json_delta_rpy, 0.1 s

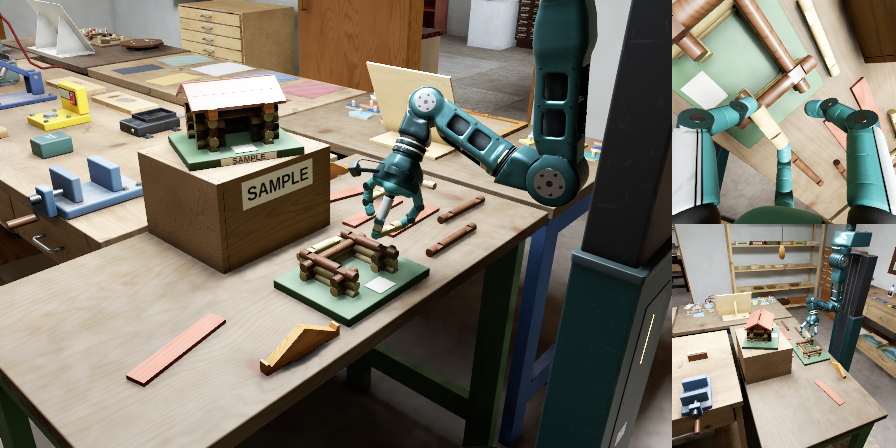R 323 93 111, 32 -2 -95, 38 -91 15, 63, tips 0 -42 152, 30 18 152, -36 21 152. Base. Camera -366 979 648, 61 -66 -44, -73 -68 1

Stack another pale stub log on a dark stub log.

{"arm": {"position": {"x": -0.9, "y": 5.4, "z": -2.8}, "rotation": {"roll": -0.5, "pitch": -0.5, "yaw": 1.4}, "grip": 0.32}}
